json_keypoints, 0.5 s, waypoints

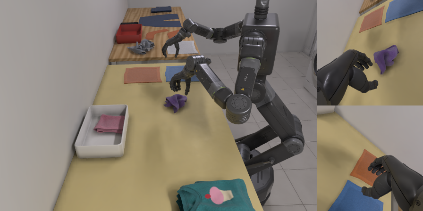R 512 -135 183, 8 3 -100, 93 36 9, 50, tips 15 14 124, 21 80 125, 4 79 125, -13 80 122, -28 82 109. L 330 254 153, 0 0 -100, -83 56 0, 44, tips 15 -17 124, 21 -77 125, 4 -76 126, -13 -77 122, -28 -79 109. Base. Camera 32 1433 823, 29 -80 -53, -94 -33 -3
{"right": {"points": [502.3, -138.8, 302.4, 479.9, -147.6, 179.7, 544.9, -122.2, 186.0], "thumb": [15.3, 14.3, 124.2], "index": [21.4, 79.5, 125.2], "middle": [4.0, 79.1, 125.2], "ring": [-13.0, 80.1, 121.8], "little": [-27.7, 81.9, 109.4]}, "left": {"points": [329.9, 254.4, 273.3, 303.1, 272.1, 153.3, 356.5, 236.3, 153.3], "thumb": [14.8, -17.2, 124.2], "index": [20.9, -76.6, 125.4], "middle": [3.7, -76.4, 125.6], "ring": [-12.9, -77.2, 121.5], "little": [-27.9, -79.3, 109.0]}, "base": [0.0, 0.0, 0.000]}

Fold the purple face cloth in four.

{"right": {"points": [502.3, -138.9, 302.4, 479.7, -147.5, 179.7, 544.8, -122.1, 186.0], "thumb": [15.3, 14.2, 124.2], "index": [21.4, 79.6, 125.2], "middle": [4.1, 79.2, 125.2], "ring": [-12.9, 80.3, 121.9], "little": [-27.6, 81.5, 109.4]}, "left": {"points": [333.7, 253.4, 268.7, 303.2, 270.6, 148.7, 364.0, 235.7, 148.7], "thumb": [14.8, -14.2, 124.2], "index": [20.9, -79.5, 125.4], "middle": [3.7, -79.4, 125.6], "ring": [-12.9, -80.2, 121.5], "little": [-27.9, -82.3, 109.0]}}
